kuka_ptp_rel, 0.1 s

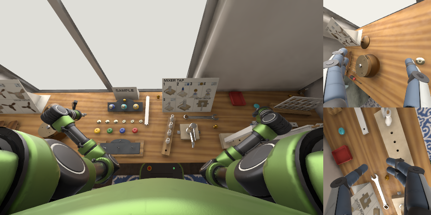R joints 52 -1 125 20 -72 143, 418 -571 245, 13 -30 -95, -94 26 -21, 42, tips 0 -30 146, 12 29 146, -12 29 146. L joints 47 4 115 18 -100 33, 482 590 225, 46 63 -63, 7 -73 -68, 126, tips 0 75 145, 12 -74 147, -12 -74 147. Torso joints 701. Base. Head 0 60. Camera 150 0 910, 47 0 -88, 0 -100 0

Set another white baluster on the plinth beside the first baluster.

R: PTP_REL {A1 -4.89, A2 -0.98, A3 1.64, A4 -3.18, A5 -2.14, A6 0.41}
R: GRIP(41.5)
